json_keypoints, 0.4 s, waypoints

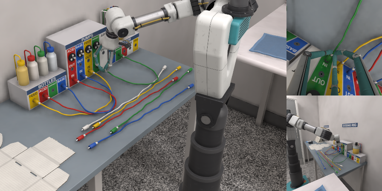R 634 -331 822, 27 -5 -96, 11 99 -2, 2, tips 0 -11 200, 3 3 200, -5 5 199. Base. Camera -275 1092 1795, 37 -75 -55, -89 -46 3
{"arm": {"points": [601.3, -325.0, 937.7, 632.4, -341.7, 822.4, 634.9, -319.9, 822.0], "thumb": [0.0, -11.2, 199.5], "index": [2.9, 2.7, 199.9], "middle": [-4.8, 4.8, 198.9]}, "base": [0.0, 0.0, 0.000]}

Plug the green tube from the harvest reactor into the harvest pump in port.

{"arm": {"points": [613.4, -328.9, 938.3, 641.2, -373.5, 823.5, 650.0, -295.6, 822.2], "thumb": [0.0, 24.1, 182.3], "index": [-38.2, -22.3, 171.7], "middle": [33.8, -19.3, 173.7]}, "base": [0.0, 0.7, 0.000]}
